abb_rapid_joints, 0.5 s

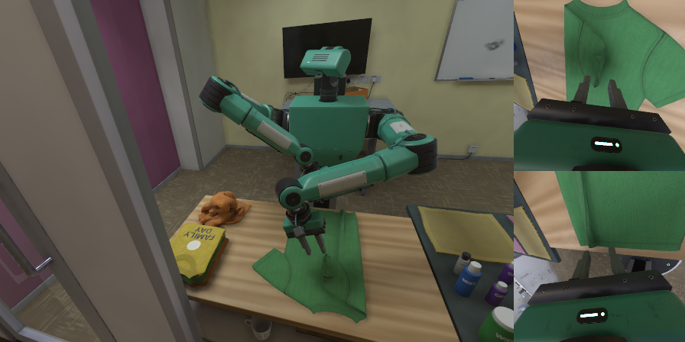R joints 123 19 -127 135 -96 25 -66, 359 25 891, 0 47 -88, 0 -88 -47, 35. L joints 97 3 -103 70 -88 100 -115, 641 3 894, 1 37 -93, -1 -93 -37, 35. Torso joints 542. Base. Camera 1181 18 1458, -83 -28 -48, -28 96 -7
T_ROB_R: MoveAbsJ [123.4,18.7,-126.7,134.5,-95.7,24.9,-65.8], vmax, fine, tool0;
T_ROB_R: g_MoveTo 35.3;
T_ROB_L: MoveAbsJ [97.3,2.8,-103.3,70.5,-88.1,100.1,-114.6], vmax, fine, tool0;
T_ROB_L: g_MoveTo 35.1;
Set_torso [541.6];
Set_base [0.0,0.0,0.0];

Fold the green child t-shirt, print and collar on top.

T_ROB_R: MoveAbsJ [131.6,24.4,-121.9,131.8,-66.1,43.5,-90.3], vmax, fine, tool0;
T_ROB_R: g_MoveTo 40.3;
T_ROB_L: MoveAbsJ [100.5,12.3,-95.8,82.5,-83.2,96.9,-111.4], vmax, fine, tool0;
T_ROB_L: g_MoveTo 40.1;
Set_base [0.0,-0.1,0.0];
